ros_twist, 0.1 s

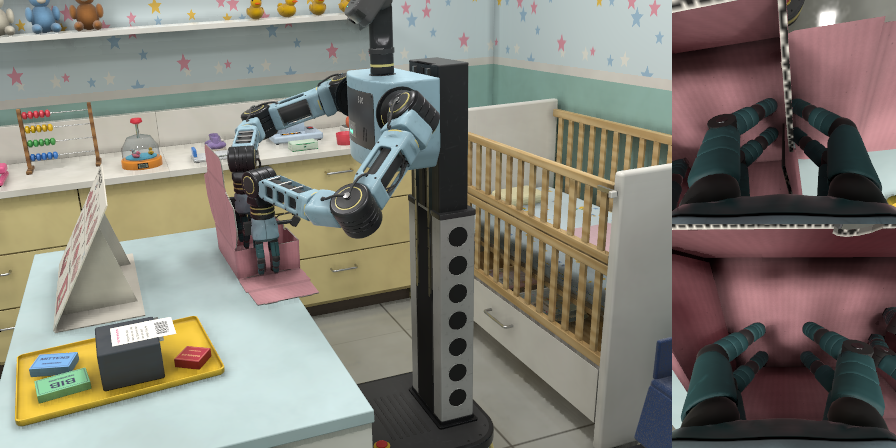R 426 -52 867, -1 -1 -100, -6 100 -1, 38, tips 18 -27 131, 19 27 131, -19 27 131, -19 -27 131. L 413 91 838, 0 0 -100, 9 100 0, 12, tips 18 14 131, 19 -15 131, -19 -14 131, -19 13 131. Base. Camera 701 1657 1481, -27 -91 -32, -95 31 -5

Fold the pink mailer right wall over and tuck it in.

right_twist: {linear: {x: 0.002, y: 0.001, z: -0.066}, angular: {x: 0.00, y: 0.00, z: 0.00}}
right_gripper: {position: 0.038}
right_thumb: {thumb_x: 0.000, thumb_y: 0.000, thumb_z: 0.000}
right_index: {index_x: 0.000, index_y: 0.000, index_z: 0.000}
right_middle: {middle_x: 0.000, middle_y: 0.000, middle_z: 0.000}
right_ring: {ring_x: 0.000, ring_y: 0.000, ring_z: 0.000}
left_twist: {linear: {x: -0.006, y: 0.031, z: 0.124}, angular: {x: -0.05, y: 0.07, z: 0.33}}
left_gripper: {position: 0.059}
left_thumb: {thumb_x: 0.000, thumb_y: 0.000, thumb_z: 0.000}
left_index: {index_x: 0.000, index_y: 0.010, index_z: 0.002}
left_middle: {middle_x: 0.000, middle_y: 0.021, middle_z: 0.002}
left_ring: {ring_x: 0.000, ring_y: -0.031, ring_z: 0.012}
cmd_vel: {linear: {x: 0.000, y: 0.000}, angular: {z: 0.00}}
